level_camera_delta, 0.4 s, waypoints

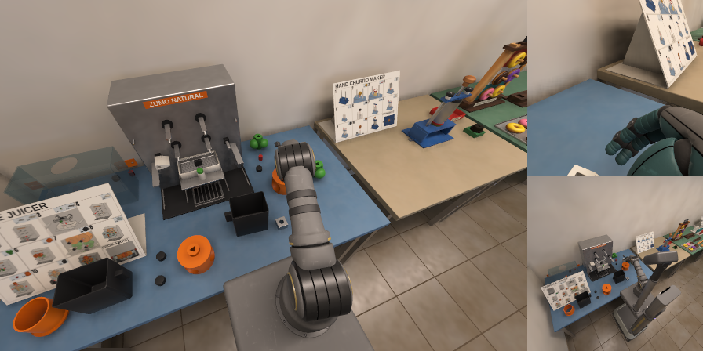R 120 714 727, -35 76 54, 84 0 55, 42, tips 12 12 105, 18 66 105, 4 67 105. Base. Camera 785, 0 77 64, 100 0 0

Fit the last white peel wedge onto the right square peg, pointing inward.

R486528519501499500501t500500500i500500500m500500500 B500500500
